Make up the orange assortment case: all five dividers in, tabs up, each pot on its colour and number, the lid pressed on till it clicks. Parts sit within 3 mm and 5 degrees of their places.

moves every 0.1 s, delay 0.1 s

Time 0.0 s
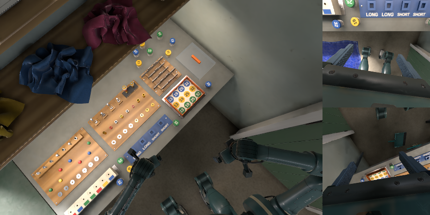C576 R568728259499600500414500448110e641678240 L483754243500600499585500552110e447709178

hold
B501498503
B505494510
B510489520
B515484531
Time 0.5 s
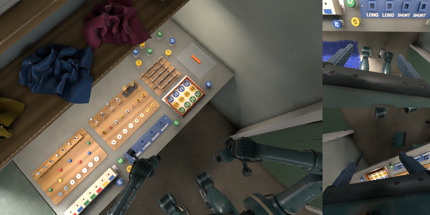C576 R566728262499600501416500446110e639678245 L481754243500600499584500554110e447709178

B520479541
B524474549
B528470556
B531468561
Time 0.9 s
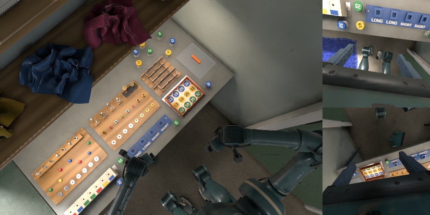C576 R555728275499600500424500435110e629678269 L473754245500600499576500565110e449709175

B533466565
B533465567
B533465567
B534466566
